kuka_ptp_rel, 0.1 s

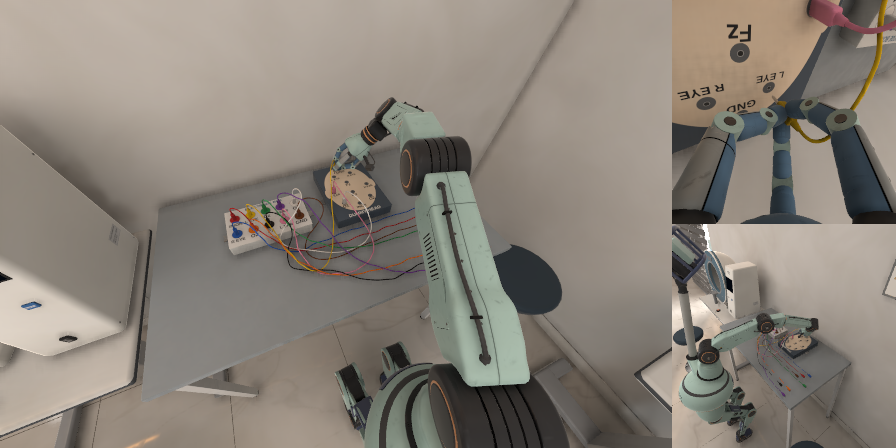R joints 20 55 44 46 73 -102, 684 -79 88, 26 59 -77, 29 71 64, 3, tips 0 -5 144, 11 4 146, -11 3 146. Torso joints 208. Base. Head -22 52. Camera 46 182 629, 57 -23 -79, -37 -93 0

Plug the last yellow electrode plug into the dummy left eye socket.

PTP_REL {A1 -0.05, A2 0.07, A3 0.32, A4 0.09, A5 -0.30, A6 -0.25}
GRIP(0.7)
